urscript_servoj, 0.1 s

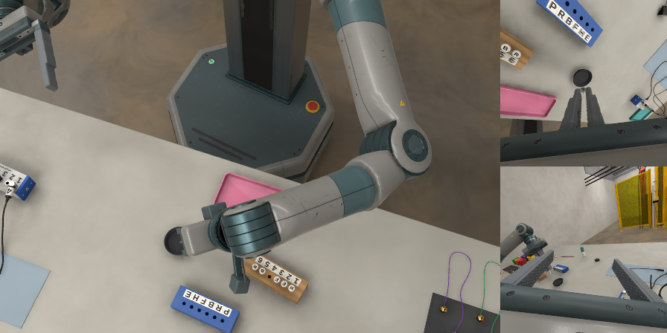R joints 28 27 -8 134 -125 62 25, 617 -118 229, 70 71 -7, 63 -67 -39, 128. L joints 67 44 -47 86 -84 97 88, 658 252 97, -2 -51 -86, 75 -57 32, 11. Torso joints 634. Camera 885 521 1102, -36 -22 -91, -48 88 -2
servoj([0.4918, 0.4647, -0.1359, 2.3340, -2.1779, 1.0745, 0.4291]) # right
rq_move(0) # right
servoj([1.1701, 0.7678, -0.8163, 1.5067, -1.4577, 1.6971, 1.5295]) # left
rq_move(233) # left
set_torso([0.634])

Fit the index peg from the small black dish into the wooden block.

servoj([0.4923, 0.4644, -0.1363, 2.3342, -2.1790, 1.0753, 0.4299]) # right
servoj([1.1549, 0.8484, -0.8057, 1.6209, -1.5283, 1.6624, 1.3887]) # left
rq_move(239) # left
